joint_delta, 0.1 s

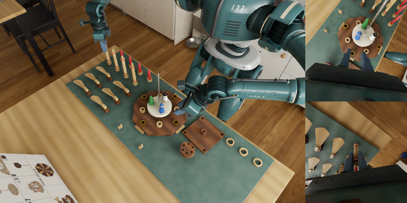R joints 117 71 -124 97 -83 80 -112, 442 -416 112, 0 0 -100, -70 -71 0, 14. L joints 101 51 -107 110 103 -47 -16, 469 107 134, 19 -52 -84, -94 -34 0, 31. Torso joints 400. Base. Camera 864 421 833, -39 -46 -79, -72 69 -5

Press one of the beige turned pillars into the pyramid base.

R502500501501501503500486 L471588487529517523404515 T498
